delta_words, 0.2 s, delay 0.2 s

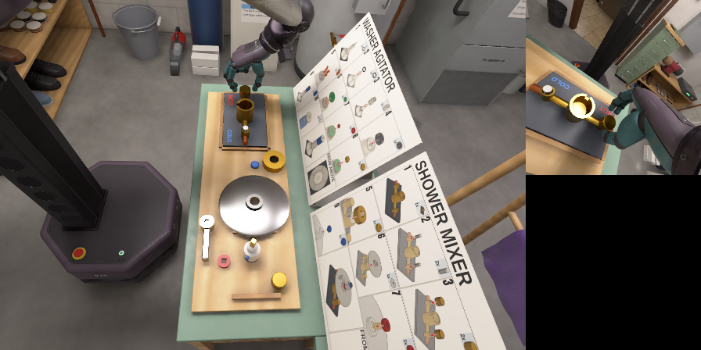R 1 587 663, 1 100 0, -100 1 -1, 40, tips 16 19 124, 23 74 125, 6 74 125, -10 40 66, -22 39 60. Base. Camera 668, 7 84 53, 100 -9 0

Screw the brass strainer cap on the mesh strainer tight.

R right 1 up 1 away 3 ccw 23 tipleft 1 close 1t500500500i500501500m500500500r500501499l500500500 B500500500
